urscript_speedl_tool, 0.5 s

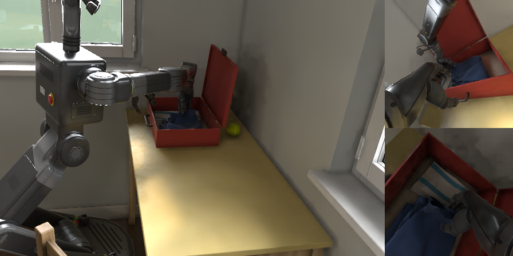R 7 743 1756, 5 89 -45, -11 45 88, 44, tips 15 17 125, 21 77 126, 4 77 125, -13 77 122, -27 79 110. L -160 680 1626, 36 91 23, -76 42 -50, 60, tips 15 -10 124, 21 -84 126, 4 -84 125, -13 -84 122, -28 -87 109. Base. Camera 818, 3 43 90, 100 -8 0

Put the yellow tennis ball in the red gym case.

speedl(in_tool([0.007, 0.019, -0.065, -0.42, -0.01, 0.00]), a=5) # right
rq_move(137) # right
set_thumb([0.000, 0.000, 0.000]) # right
set_index([0.000, 0.000, 0.000]) # right
set_middle([0.000, 0.000, 0.000]) # right
set_ring([0.000, 0.000, 0.000]) # right
set_little([0.000, 0.000, 0.000]) # right
speedl(in_tool([0.000, 0.000, 0.000, 0.00, 0.00, 0.00]), a=5) # left
rq_move(97) # left
set_thumb([0.000, 0.000, 0.000]) # left
set_index([0.000, 0.000, 0.000]) # left
set_middle([0.000, 0.000, 0.000]) # left
set_ring([0.000, 0.000, 0.000]) # left
set_little([0.000, 0.000, 0.000]) # left
set_base([0.000, 0.000, 0.000])
